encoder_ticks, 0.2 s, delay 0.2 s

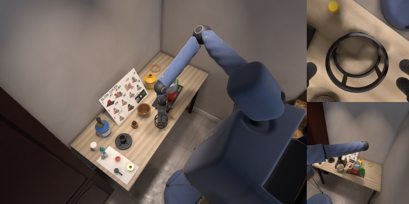R joints 87 30 -126 115 -56 -17 40, 570 -135 103, -1 1 -100, -64 76 1, 125, tips 0 -75 177, 15 73 178, -15 73 178. Torso joints 898. Base. Camera 103 435 1418, 39 -40 -83, -72 -69 0
3041,2394,613,3357,1413,1857,2503,125,0,-75,177,15,73,178,-15,73,178,898,0,0,2048

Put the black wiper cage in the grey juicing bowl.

3007,2394,616,3330,1425,1840,2477,125,0,-75,176,15,73,178,-15,73,178,900,0,0,2048
